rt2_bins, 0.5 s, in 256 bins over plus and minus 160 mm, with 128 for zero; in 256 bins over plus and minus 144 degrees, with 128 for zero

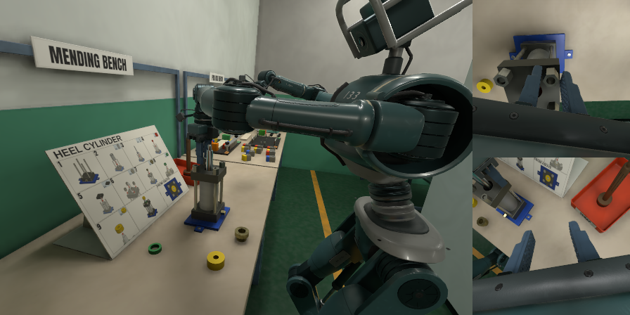R 468 -241 309, 45 45 -77, 71 -71 0, 49. L 523 -3 194, 0 1 -100, -28 -96 -1, 27. Base. Camera 255 674 430, 22 -93 -30, -97 -24 5

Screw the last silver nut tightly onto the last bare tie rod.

0 128 128 128 128 128 128 141 128 128 128 128 128 166 192 128 128 128
